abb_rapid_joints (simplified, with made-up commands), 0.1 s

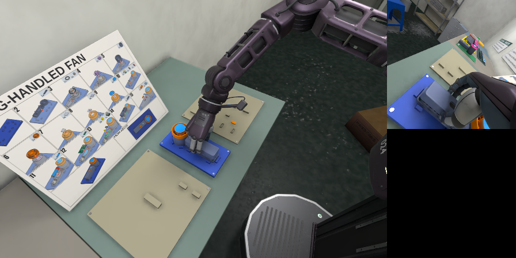R joints 102 23 -125 90 130 -27 -42, 505 23 45, 1 2 -100, 16 99 2, 30, tips 13 17 104, 20 60 105, 5 60 105, -9 35 47, -18 35 42. Torso joints 598. Base. Camera 380 333 561, 27 -55 -79, -91 -42 -2
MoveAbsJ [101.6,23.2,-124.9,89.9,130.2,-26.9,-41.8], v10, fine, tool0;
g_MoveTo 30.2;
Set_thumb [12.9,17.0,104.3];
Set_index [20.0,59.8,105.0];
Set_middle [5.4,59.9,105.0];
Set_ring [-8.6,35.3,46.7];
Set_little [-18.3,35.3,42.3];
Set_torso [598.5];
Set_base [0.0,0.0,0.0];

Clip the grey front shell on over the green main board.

MoveAbsJ [100.5,23.0,-124.9,89.6,129.7,-26.4,-42.0], v50, fine, tool0;
g_MoveTo 15.6;
Set_thumb [14.5,35.1,99.8];
Set_index [19.0,51.4,103.1];
Set_middle [5.1,51.0,102.1];
Set_ring [-8.7,35.5,46.5];
Set_little [-17.7,34.5,43.0];
